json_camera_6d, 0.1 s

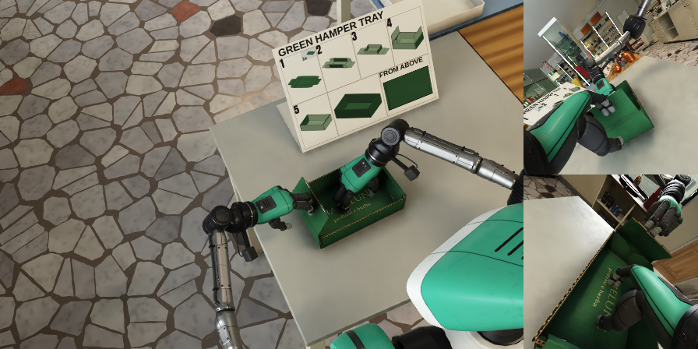R 246 64 1506, 12 55 83, -89 43 -15, 64, tips 15 7 125, 24 84 125, 6 88 125, -10 41 61, -21 40 55. L 87 102 1413, 52 29 81, -73 64 24, 50, tips 15 -14 124, 24 -79 125, 6 -80 126, -10 -40 66, -21 -39 60. Base. Camera 1327, -12 -55 -83
{"right": {"position": [0.246, 0.064, 1.506], "rotation": [0.435, 0.722, -0.539, -0.892, 0.425, -0.151], "gripper": 0.064, "thumb": [0.015, 0.007, 0.125], "index": [0.024, 0.084, 0.125], "middle": [0.006, 0.088, 0.125], "ring": [-0.010, 0.041, 0.061], "little": [-0.021, 0.040, 0.055]}, "left": {"position": [0.087, 0.102, 1.413], "rotation": [0.442, 0.716, -0.540, -0.733, 0.635, 0.243], "gripper": 0.050, "thumb": [0.015, -0.014, 0.124], "index": [0.024, -0.079, 0.125], "middle": [0.006, -0.080, 0.126], "ring": [-0.010, -0.040, 0.066], "little": [-0.021, -0.039, 0.060]}, "base": [0.000, 0.000, 0.000]}

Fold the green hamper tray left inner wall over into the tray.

{"right": {"position": [0.248, 0.068, 1.513], "rotation": [0.432, 0.722, -0.541, -0.892, 0.432, -0.136], "gripper": 0.070, "thumb": [0.016, 0.006, 0.124], "index": [0.024, 0.089, 0.125], "middle": [0.006, 0.090, 0.125], "ring": [-0.010, 0.041, 0.063], "little": [-0.021, 0.040, 0.057]}, "left": {"position": [0.103, 0.102, 1.427], "rotation": [0.442, 0.718, -0.538, -0.748, 0.626, 0.221], "gripper": 0.053, "thumb": [0.015, -0.013, 0.124], "index": [0.024, -0.080, 0.126], "middle": [0.006, -0.081, 0.126], "ring": [-0.010, -0.040, 0.067], "little": [-0.021, -0.039, 0.060]}, "base": [0.000, 0.000, 0.000]}
